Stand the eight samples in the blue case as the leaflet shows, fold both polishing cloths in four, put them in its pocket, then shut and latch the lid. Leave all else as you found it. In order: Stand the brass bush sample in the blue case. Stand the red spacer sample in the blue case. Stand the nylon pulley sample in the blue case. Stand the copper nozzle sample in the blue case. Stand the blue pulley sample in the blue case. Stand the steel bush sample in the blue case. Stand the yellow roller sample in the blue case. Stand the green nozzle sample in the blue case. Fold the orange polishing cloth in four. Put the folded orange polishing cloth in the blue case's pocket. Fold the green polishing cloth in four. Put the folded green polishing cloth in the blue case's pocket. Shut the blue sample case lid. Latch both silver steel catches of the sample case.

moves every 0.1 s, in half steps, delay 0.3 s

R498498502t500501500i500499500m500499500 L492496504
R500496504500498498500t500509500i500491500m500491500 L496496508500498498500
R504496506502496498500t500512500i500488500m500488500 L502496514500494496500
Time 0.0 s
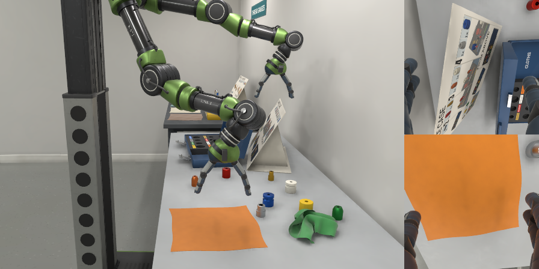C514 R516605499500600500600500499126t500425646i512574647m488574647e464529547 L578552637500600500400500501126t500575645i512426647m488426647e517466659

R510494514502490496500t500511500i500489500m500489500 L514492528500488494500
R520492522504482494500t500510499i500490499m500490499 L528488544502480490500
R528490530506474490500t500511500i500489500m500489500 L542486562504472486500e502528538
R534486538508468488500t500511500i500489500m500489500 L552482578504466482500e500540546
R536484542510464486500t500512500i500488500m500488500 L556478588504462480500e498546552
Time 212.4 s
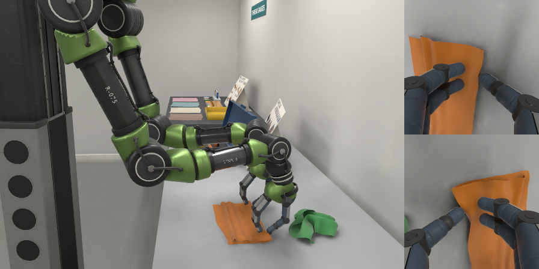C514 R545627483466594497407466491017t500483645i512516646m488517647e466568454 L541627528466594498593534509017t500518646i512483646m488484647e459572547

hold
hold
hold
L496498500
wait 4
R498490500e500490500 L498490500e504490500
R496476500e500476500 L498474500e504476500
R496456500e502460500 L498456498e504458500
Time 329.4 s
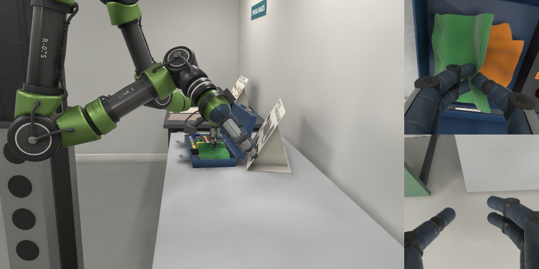C514 R525556439564577499495506600039t500471646i512527647m488527647e412548437 L514614654500600500482500598000t500507645i512496647m488496646e457544577

L492526534500496500500
L494526534502496500500
L494524532502496500500
L494520528
L494514520
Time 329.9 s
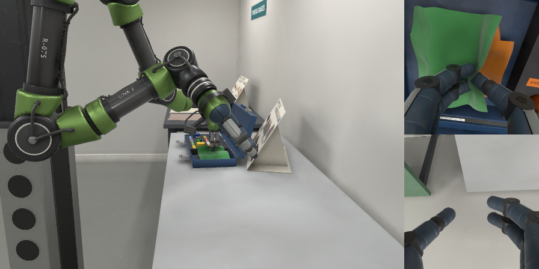C514 R525556439564577499495506600039t500471646i512527647m488527647e412548437 L513620661500600500479500598000t500507645i512496647m488496646e461541583

L496510512500498500500
hold
L498502502
hold
hold
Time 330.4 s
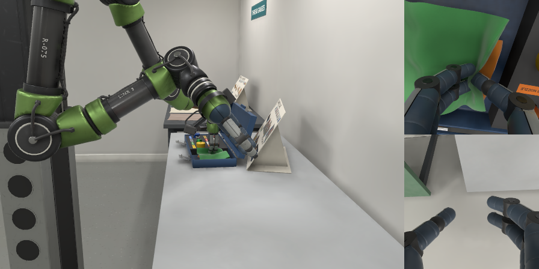C514 R525556439564577499495506600039t500471646i512527647m488527647e412548437 L513624666500600500477500597000t500507645i512496647m488496646e464538588

hold
hold
hold
L498496498
hold
L498496496
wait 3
L498496498
L498494498t500486493i500511494m500509495
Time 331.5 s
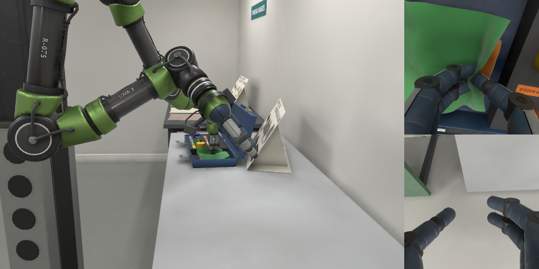C514 R525556439564577499495506600039t500471646i512527647m488527647e412548437 L512624666500600500477500597000t500507645i512496647m488496646e464538588

L498492500t500499498i500498498m500498499
L498490502t500508500i500490499m500490500
L498490504t500510501i500489500m500489501
L498490506t500510502i500489501m500490501
L496490510t500505501i500495501m500496501
L496490514t500501500m500499500
L494490520
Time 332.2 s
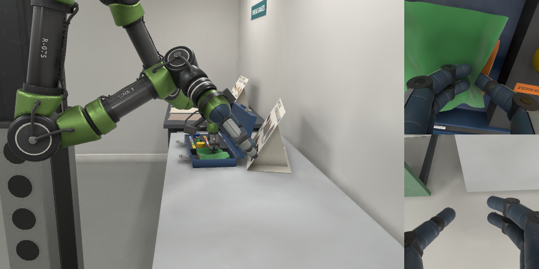C514 R525556439564577499495506600039t500471646i512527647m488527647e412548437 L512623667500600500477500597010t500514645i512487646m488487647e463538588

L494486522i500501500
L496474522
L496462518
L496444510
L498430500
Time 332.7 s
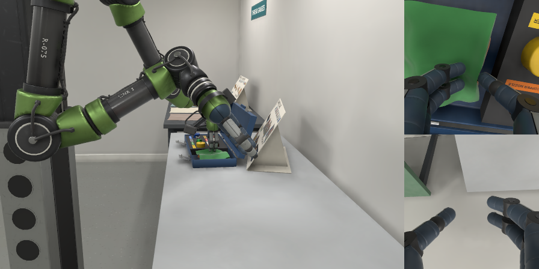C514 R525556439564577499495506600039t500471646i512527647m488527647e412548437 L512621671500600500477500597015t500517646i512484647m488484647e464537590

L498418486
L502412474
L502416464
L504426462
L502450472
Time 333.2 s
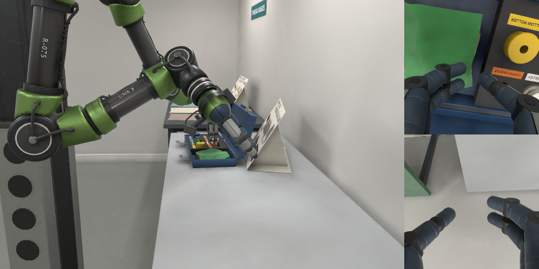C514 R525556439564577499495506600039t500471646i512527647m488527647e412548437 L512609672500600501477499597015t500517646i512485647m488484647e462539587

hold
hold
L498496496
hold
hold
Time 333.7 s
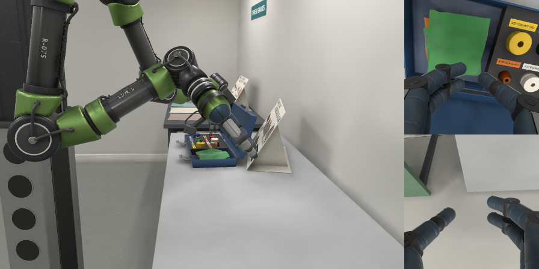C514 R525556439564577499495506600039t500471646i512527647m488527647e412548437 L513598666500600501477499597015t500517646i512485647m488484647e460541584

L496496494500496498500
L494494488500492496500
L490492476498484492500
L484488464496476490500
L480484452496468486500
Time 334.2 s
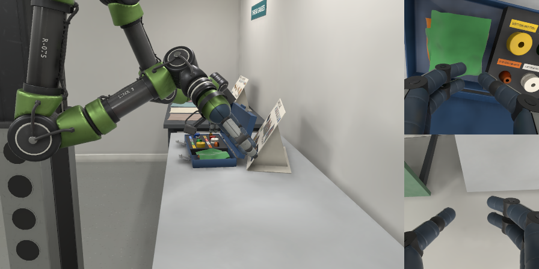C514 R525556439564577499495506600039t500471646i512527647m488527647e412548437 L512597666500600500475500597015t500517646i512485647m488484647e460541583

L476482444496464484500
L476482438496460482500
L476482436494460482500
L474484432494458480500
L474484432492458480500
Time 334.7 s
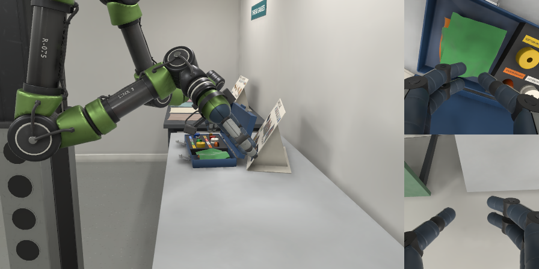C514 R525556439564577499495506600039t500471646i512527647m488527647e412548437 L509595657510599499456505590015t500517646i512485647m488484647e454545577

L474488432492458482500
L476490434490458482500
L478494438488458484500
L480496444486460484500
L482498446486460486500
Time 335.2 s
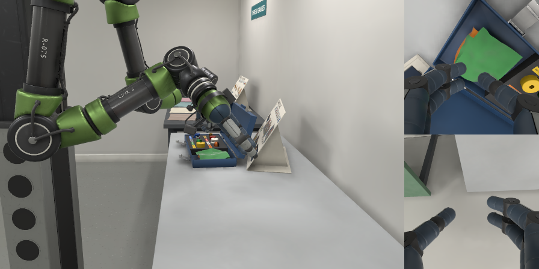C514 R525556439564577499495506600039t500471646i512527647m488527647e412548437 L504592644524597499433517573015t500517646i512485647m488484647e446548567

L482498448484460486500
L482500446484458486500
L482500444484458484500
L482502442484460484500
L482502442484460484500
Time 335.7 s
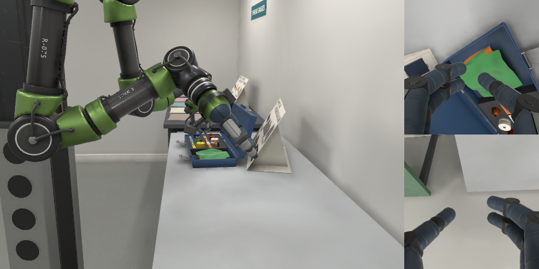C514 R525556439564577499495506600039t500471646i512527647m488527647e412548437 L501592633534594498418530549015t500517646i512485647m488484647e441550561

L482502442484460486500
L482502442484458486500
L482502442484458486500
L482504442484460484500
L482504442484460484500
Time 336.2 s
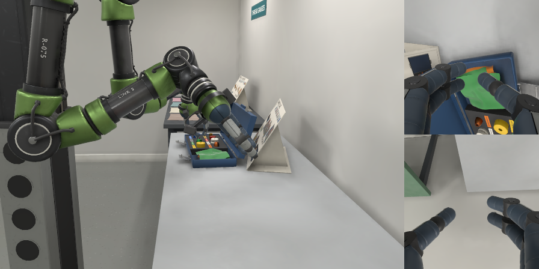C514 R525556439564577499495506600039t500471646i512527647m488527647e412548437 L498592621544590500412543520015t500517646i512485647m488484647e434550554

L482504440484460484500
L484502444486462486500
L486502450488466488500
L488502462490474490500
L492502474492482492500
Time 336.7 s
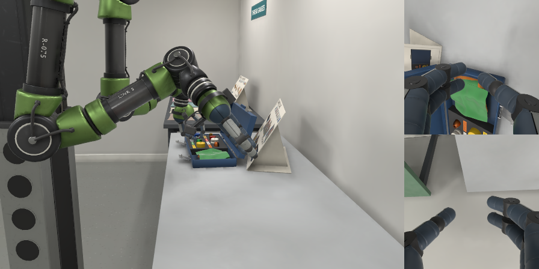C514 R525556439564577499495506600039t500471646i512527647m488527647e412548437 L495593610552585504415553490015t500517646i512485647m488484647e426550544

hold
hold
hold
hold
hold
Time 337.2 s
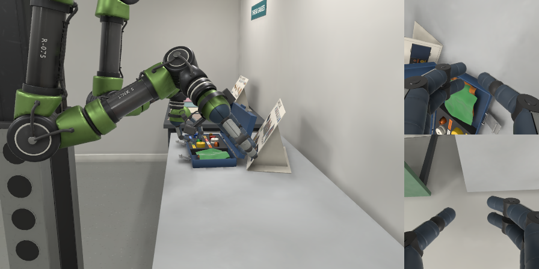C514 R525556439564577499495506600039t500471646i512527647m488527647e412548437 L494594605556583507420556477015t500517646i512485647m488484647e422549539

hold
hold
L498500500
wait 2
B500501500
B500505500
B500511500
B499517500
B499523500
B499528500
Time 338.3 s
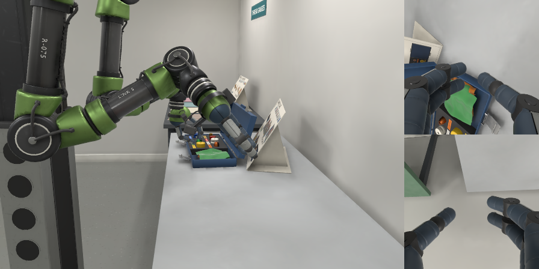C514 R525556439564577499495505600039t500471646i512527647m488527647e412548439 L494593606556583507420556477015t500517646i512485647m488484647e422549541

B499533500
B498538500
B498542500
B498546500
B499551500
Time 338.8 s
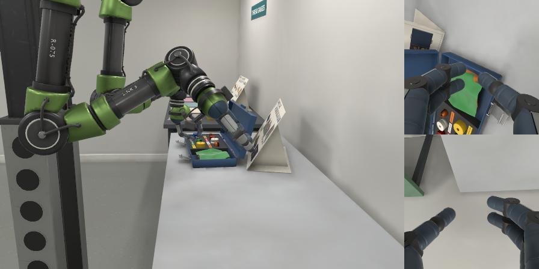C514 R525556455564577499495506600039t500471646i512527647m488527647e411548455 L493594621556583507420556477015t500517646i512485647m488484647e422549558

B498555500
B498558500
B498561500
B498563500
B497565500
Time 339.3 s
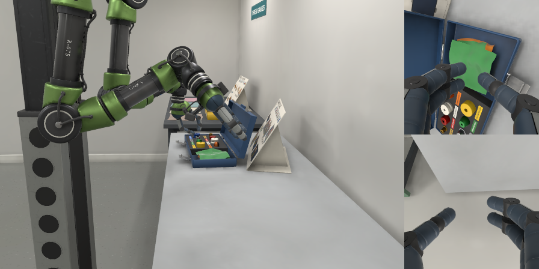C514 R524556482564577499495506600039t500471646i512527647m488527647e410548484 L492594648556583507420556477015t500517646i512485647m488484647e421549586

B497567500
B497568500
B498568500
B498569500
B497569500
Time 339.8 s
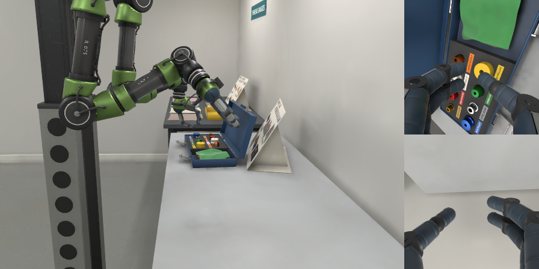C514 R523556518564577499495506600039t500471646i512527647m488527647e409548520 L491594684556583507420556477015t500517646i512485647m488484647e420549622

B497567500
B498566500
B498565500
B497562500
B497559500
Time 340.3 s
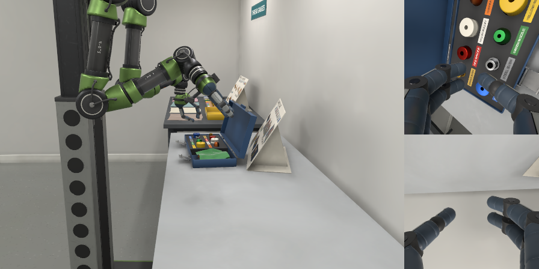C514 R522556559564577499495506600039t500471646i512527647m488527647e408548557 L490594726556583507420556477015t500517646i512485647m488484647e419549660

B498557500
B498553500
B498549500
B499545500
B499541500
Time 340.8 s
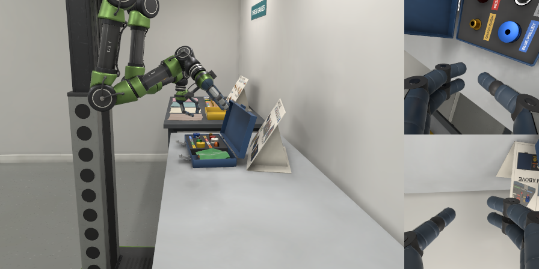C514 R521556589564577499495506600039t500471646i512527647m488527647e407548590 L489594755556583507420556477015t500517646i512485647m488484647e418549692

B498535500
B499530500
B499525500
B499520500
B499514500
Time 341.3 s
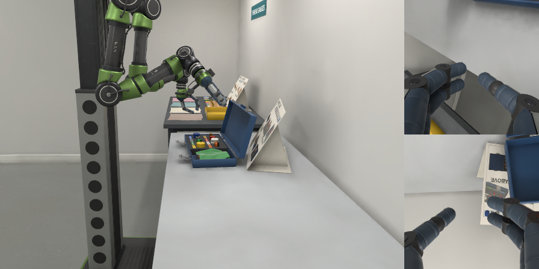C514 R520556612564577499495506600039t500471646i512527647m488527647e407548611 L488594778556583507420556477015t500517646i512485647m488484647e417549713

B500509500
hold
hold
hold
R500500504504502498500t500498500i500503500m500503500
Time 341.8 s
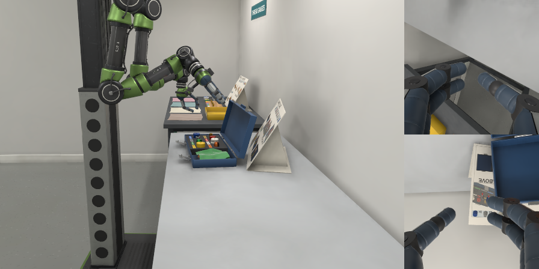C514 R520556620564577499495506600039t500471646i512527647m488527647e406548618 L488594786556583507420556477015t500517646i512485647m488484647e417549720

R500500514506504498500
R504500528512508494500
R508500542520512492500
R512502554528516490500
R514504564532520488500
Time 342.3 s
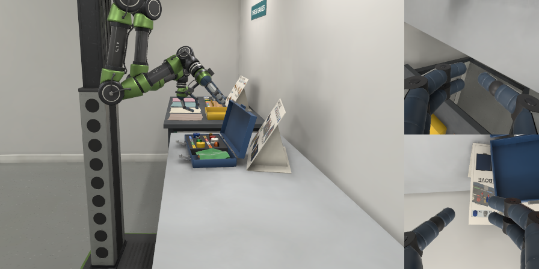C514 R520556620565576500496504600043t500469646i512530647m488529647e407548617 L488594786556583507420556477015t500517646i512485647m488484647e417549720

R514504568534522486500
R514504572536522486500
R514504572536522486500
R516504574536520486500
R516504574536520486500
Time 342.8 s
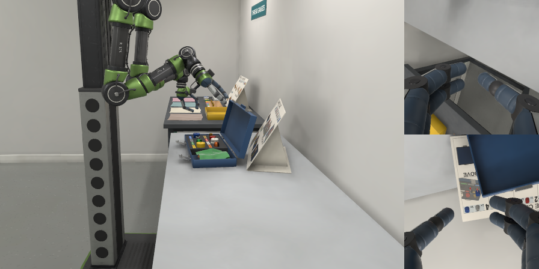C514 R523556632571570505508484598044t500469646i512530647m488530647e412549617 L488594786556583507420556477015t500517646i512485647m488484647e417549720

R514504574538522486500
R514504572538522486500
R514504572538522486500
R514504570536522488500
R514506570536522490500
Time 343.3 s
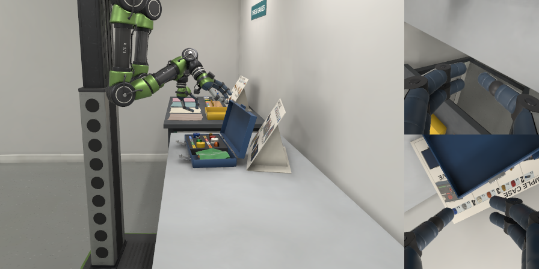C514 R528557649580559510521457588044t500469646i512530647m488530647e418550618 L488594786556583507420556477015t500517646i512485647m488484647e417549720

R514506570536522496500
R514508572536522504500
R514510572536524510500
R514510572534524512500
R512510570534524514500
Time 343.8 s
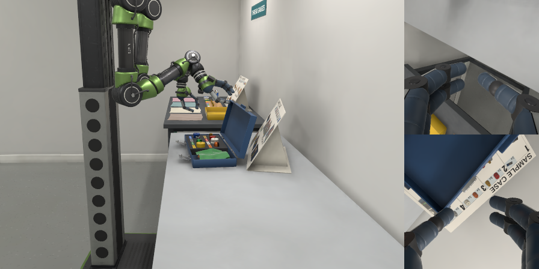C514 R531558662585551510529437572044t500469646i512530647m488530647e425550622 L488594786556583507420556477015t500517646i512485647m488484647e417549720

R512510568536524514500
R512510568536522514500
R512510568536522514500
R512510564536524514500
R512512558534524514500
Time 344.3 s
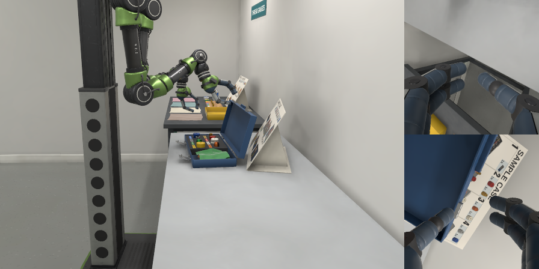C514 R534561676583556509545425549044t500469646i512530647m488530647e435550630 L488594786556583507420556477015t500517646i512485647m488484647e417549720

R514514554532522516500
R520518550528520518500
R526526540522518522500
R534532528516514524500
R530530516510510522500
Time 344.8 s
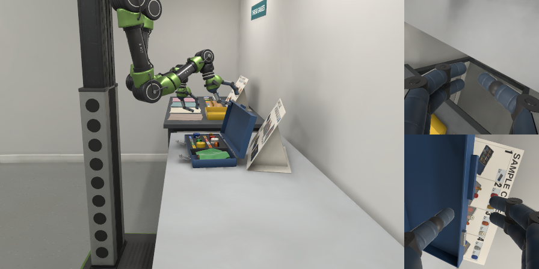C514 R537564689579561509558422522044t500469646i512530647m488530647e443548637 L488594786556583507420556477015t500517646i512485647m488484647e417549720

R522522508506506518500
R512512500
hold
R500500498
hold
